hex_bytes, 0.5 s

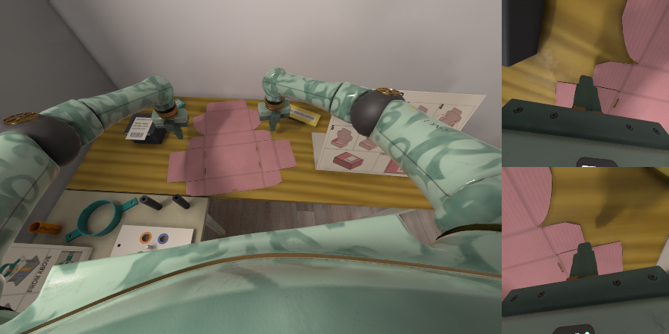R 90 540 474, 6 100 1, 99 -6 11, 0. L -288 540 432, -5 100 -1, 99 5 11, 0. Base. Head -8 62. Camera 1378, 0 88 47, 100 0 0

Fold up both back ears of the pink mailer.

8337D39907FF7FE7E4FFF7E08039B07FB8187C3FFF800800800800800
